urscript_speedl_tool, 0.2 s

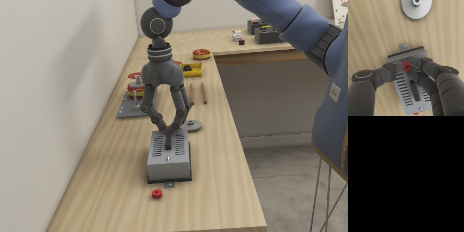R -55 419 910, 0 100 0, 94 0 -35, 8, tips 0 -17 176, 15 15 178, -15 13 178. Camera 494, -4 40 92, 100 9 0

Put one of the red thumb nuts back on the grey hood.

speedl(in_tool([0.006, -0.002, 0.003, -0.04, -0.01, 1.78]), a=5)
rq_move(255)
set_thumb([0.000, 0.000, 0.000])
set_index([0.000, 0.000, 0.000])
set_middle([0.000, 0.000, 0.000])
